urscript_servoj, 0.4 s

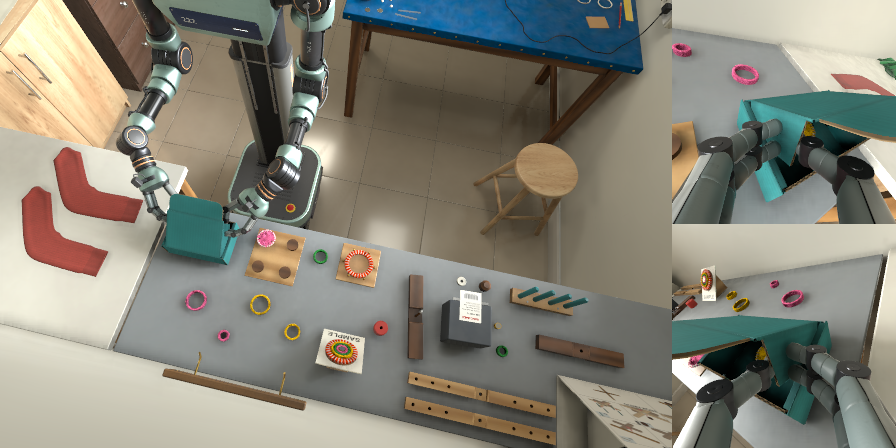R joints -6 -3 100 45 -51 54, 539 -87 83, 67 57 -47, 47 -82 -32, 4, tips 0 -10 147, 12 10 147, -12 11 147. L joints -5 -3 100 45 -52 53, 541 87 84, 66 -58 -48, -49 -81 32, 5, tips 0 12 146, 12 -10 147, -12 -10 147. Torso joints 825. Base. Camera 885 445 1131, -38 -5 -92, -21 98 3
servoj([-0.1119, -0.0563, 1.7521, 0.7853, -0.8912, 0.9374]) # right
rq_move(247) # right
set_thumb([0.000, -0.010, 0.147]) # right
set_index([0.012, 0.010, 0.147]) # right
set_middle([-0.012, 0.011, 0.147]) # right
servoj([-0.0944, -0.0477, 1.7418, 0.7937, -0.9112, 0.9331]) # left
rq_move(246) # left
set_thumb([0.000, 0.012, 0.146]) # left
set_index([0.012, -0.010, 0.147]) # left
set_middle([-0.012, -0.010, 0.147]) # left
set_torso([0.825])
set_base([0.000, 0.000, 0.0000])

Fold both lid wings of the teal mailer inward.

servoj([-0.1081, -0.0505, 1.7455, 0.8045, -0.8944, 0.9292]) # right
rq_move(230) # right
set_thumb([0.000, -0.015, 0.147]) # right
set_index([0.012, 0.015, 0.147]) # right
set_middle([-0.012, 0.016, 0.147]) # right
servoj([-0.0905, -0.0426, 1.7344, 0.8119, -0.9135, 0.9246]) # left
rq_move(230) # left
set_thumb([0.000, 0.017, 0.146]) # left
set_index([0.012, -0.014, 0.147]) # left
set_middle([-0.012, -0.014, 0.147]) # left
